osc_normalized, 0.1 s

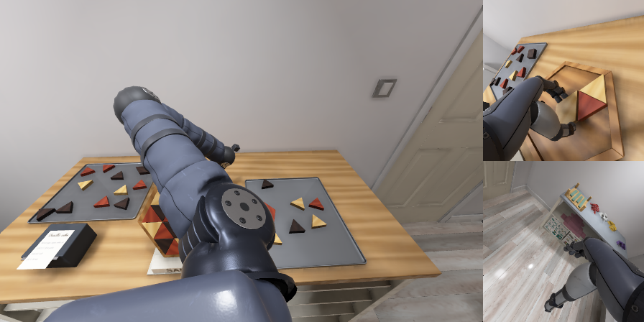R 598 -216 422, 0 0 -100, 100 0 0, 96, tips 15 -12 123, 21 106 124, 4 106 125, -13 107 122, -28 104 102. L 33 691 35, 0 0 -100, 75 -66 0, 47, tips 15 -16 124, 24 -78 126, 7 -78 125, -10 -43 56, -22 -42 51. Base. Head 80 37. Camera 66 86 605, 14 78 -61, 98 -18 0

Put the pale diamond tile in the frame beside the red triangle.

[0.000, 0.000, 0.000, 0.000, 0.000, 0.000, -1.00, 0.000, 0.000, 0.000, 0.000, 0.000, 0.000, 0.000, 0.000, 0.000, 0.000, 0.000, 0.000, 0.000, 0.000, 0.000, 0.001, -0.002, -0.007, 0.000, 0.000, 0.000, 0.33, 0.000, 0.007, 0.000, -0.004, -0.011, -0.004, 0.000, 0.000, 0.000, 0.000, 0.000, 0.000, 0.000, 0.000, 0.000, 0.000, 0.000, 0.000, 0.000, 0.000]
